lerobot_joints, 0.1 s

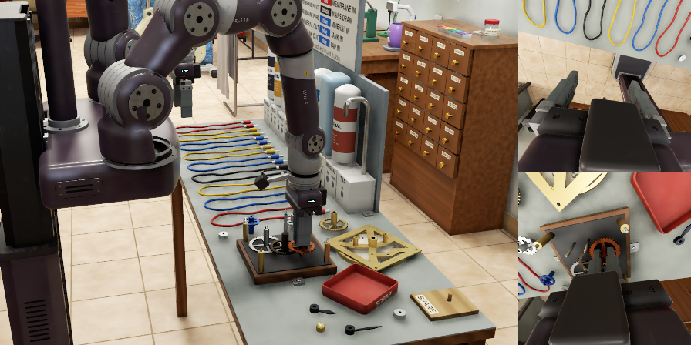R joints -12 38 39 92 0 11 15, 398 -117 67, 0 0 -100, -4 -100 0, 11. L joints 43 -6 41 121 0 24 -44, 238 356 235, 0 -1 -100, -1 -100 1, 94. Torso joints 782. Base. Camera -47 -1241 711, 27 88 -38, 96 -29 1
{"right_j1.pos": -12.0, "right_j2.pos": 38.3, "right_j3.pos": 38.9, "right_j4.pos": 92.2, "right_j5.pos": -0.2, "right_j6.pos": 10.8, "right_j7.pos": 14.6, "right_grip.pos": 12, "left_j1.pos": 43.3, "left_j2.pos": -5.7, "left_j3.pos": 40.7, "left_j4.pos": 121.4, "left_j5.pos": 0.2, "left_j6.pos": 23.9, "left_j7.pos": -44.0, "left_grip.pos": 100, "t1.pos": 781.8, "forward.pos": 0.0, "left.pos": 0.0, "turn_left.pos": 0.0}

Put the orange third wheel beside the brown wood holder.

{"right_j1.pos": -12.1, "right_j2.pos": 32.4, "right_j3.pos": 37.6, "right_j4.pos": 96.1, "right_j5.pos": -0.2, "right_j6.pos": 14.2, "right_j7.pos": 14.7, "right_grip.pos": 0, "left_j1.pos": 43.4, "left_j2.pos": -5.7, "left_j3.pos": 40.7, "left_j4.pos": 121.4, "left_j5.pos": 0.2, "left_j6.pos": 23.8, "left_j7.pos": -44.1, "left_grip.pos": 100, "t1.pos": 782.0, "forward.pos": 0.0, "left.pos": 0.2, "turn_left.pos": 0.0}
